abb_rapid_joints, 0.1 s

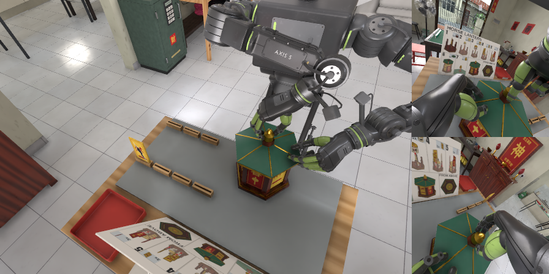R joints 110 -11 -99 77 91 -116 145, 442 57 225, 1 -3 -100, 44 -90 3, 23, tips 7 28 123, 25 66 125, 6 65 124, -10 43 56, -22 41 51. L joints 61 74 -72 127 65 -22 84, 441 134 187, 3 -85 -52, -100 -3 0, 8, tips 15 -30 125, 15 -63 126, 6 -44 74, -10 -40 66, -21 -39 60. Torso joints 407. Base. Camera 876 152 732, -52 -37 -76, -50 86 -8
T_ROB_R: MoveAbsJ [109.8,-10.7,-99.0,76.5,90.5,-115.5,144.5], vmax, fine, tool0;
T_ROB_R: g_MoveTo 22.6;
T_ROB_R: Set_thumb [6.8,28.1,123.2];
T_ROB_R: Set_index [24.6,66.3,124.8];
T_ROB_R: Set_middle [5.8,65.1,123.8];
T_ROB_R: Set_ring [-10.2,43.3,55.7];
T_ROB_R: Set_little [-21.5,41.4,50.9];
T_ROB_L: MoveAbsJ [61.2,74.2,-72.2,127.1,64.6,-22.1,84.4], vmax, fine, tool0;
T_ROB_L: g_MoveTo 8.4;
T_ROB_L: Set_thumb [14.8,-29.8,124.6];
T_ROB_L: Set_index [15.2,-62.6,125.6];
T_ROB_L: Set_middle [6.4,-43.8,73.9];
T_ROB_L: Set_ring [-9.7,-40.3,65.7];
T_ROB_L: Set_little [-21.2,-39.2,59.8];
Set_torso [407.1];
Set_base [0.0,0.0,0.0];

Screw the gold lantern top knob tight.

T_ROB_R: MoveAbsJ [109.8,-10.8,-99.0,76.4,90.6,-115.6,144.4], vmax, fine, tool0;
T_ROB_R: g_MoveTo 40.2;
T_ROB_R: Set_thumb [13.8,18.1,123.2];
T_ROB_R: Set_index [23.6,73.3,124.8];
T_ROB_R: Set_middle [5.8,74.6,124.9];
T_ROB_R: Set_ring [-10.2,42.3,58.7];
T_ROB_R: Set_little [-21.5,40.4,53.9];
T_ROB_L: MoveAbsJ [60.9,74.0,-72.2,127.1,63.9,-22.2,84.9], vmax, fine, tool0;
T_ROB_L: g_MoveTo 9.1;
T_ROB_L: Set_thumb [13.8,-29.0,123.7];
T_ROB_L: Set_index [15.0,-62.9,125.6];
T_ROB_L: Set_middle [6.3,-43.7,74.2];
T_ROB_L: Set_ring [-9.7,-40.3,65.9];
T_ROB_L: Set_little [-20.7,-39.3,59.2];
